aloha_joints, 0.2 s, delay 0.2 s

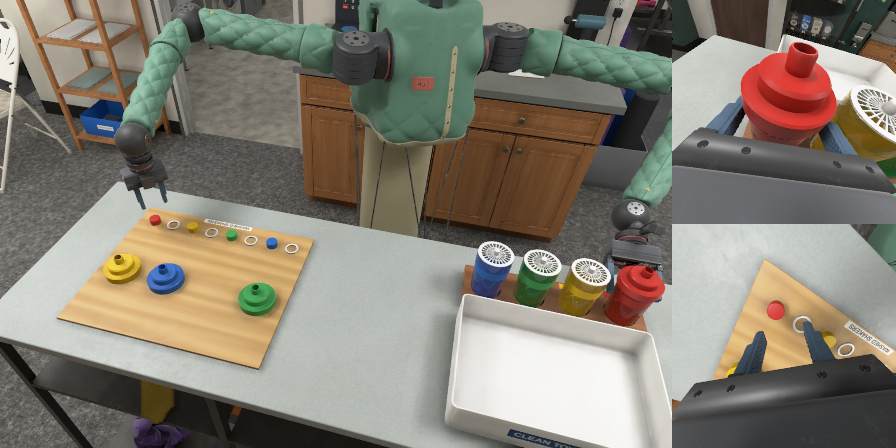R joints 78 120 -94 107 -88 75 -33, 299 -878 98, 0 1 -100, -33 94 1, 52. L joints 90 61 -112 111 -6 -26 -83, 858 273 118, 85 -39 -34, -42 -91 0, 92. Torso joints 740. Base. Camera 1441 -554 987, -73 14 -67, 18 98 1
[1.567, 1.068, -1.961, 1.946, -0.112, -0.446, -1.444, 0.83, 1.368, 2.101, -1.636, 1.870, -1.534, 1.308, -0.576, 0.47, 0.740, 0.000, 0.000, 0.000]

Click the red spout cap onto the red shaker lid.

[1.566, 1.069, -1.960, 1.945, -0.113, -0.444, -1.443, 0.83, 1.367, 2.093, -1.683, 1.832, -1.544, 1.262, -0.609, 0.47, 0.740, 0.000, 0.000, 0.000]
